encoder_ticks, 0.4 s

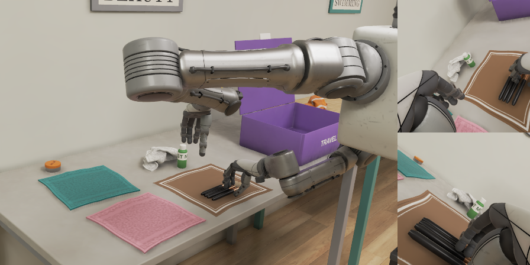R joints 24 20 -78 99 -34 -80 92, 512 10 25, 39 0 -92, 92 0 39, 25, tips 15 30 135, 24 71 136, 7 71 135, -12 72 131. L joints 56 80 -80 144 36 -54 65, 482 219 232, -5 2 -100, -87 48 5, 104, tips 9 10 133, 25 -112 135, 7 -113 135, -11 -113 131. Torso joints 826. Base. Camera -357 1099 667, 66 -69 -31, -71 -71 7
2320,2273,1156,3179,1664,1133,3089,25,15,30,135,24,71,136,7,71,135,-12,72,131,2689,2960,1134,3687,2453,1429,2791,104,9,10,133,25,-112,135,7,-113,135,-11,-113,131,826,0,0,2048

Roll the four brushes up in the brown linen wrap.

2321,2274,1157,3183,1666,1131,3087,27,15,30,134,24,72,136,7,72,135,-12,73,131,2685,2955,1134,3685,2448,1427,2795,104,9,9,133,25,-111,135,7,-111,135,-11,-112,131,826,0,0,2048
